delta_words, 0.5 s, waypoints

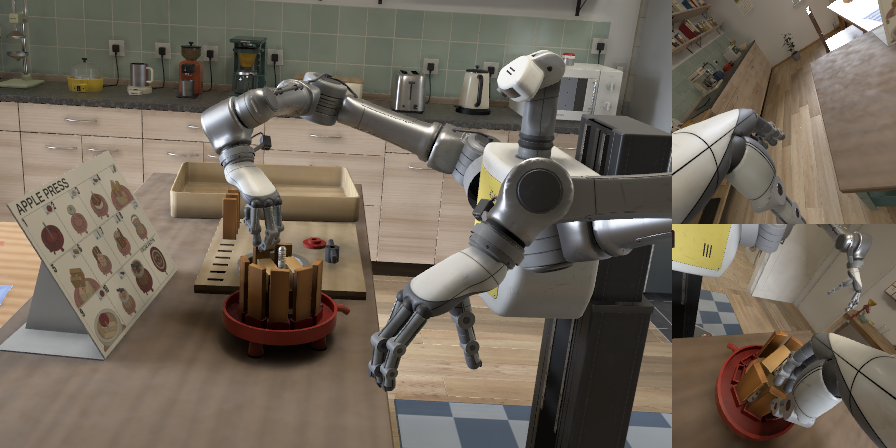R -111 458 1292, 1 100 0, 60 -1 -80, 17, tips 16 34 134, 26 67 136, 7 67 135, -11 45 68. L 130 414 771, 0 100 0, 92 0 38, 104, tips 9 10 133, 25 -112 135, 6 -113 135, -11 -113 131. Camera 625, 2 31 95, 100 -6 0

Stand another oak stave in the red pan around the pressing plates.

R left 14 up 43 away 50 cw 4 open 1t500500500i500500500m500500500r500499504 L near 1
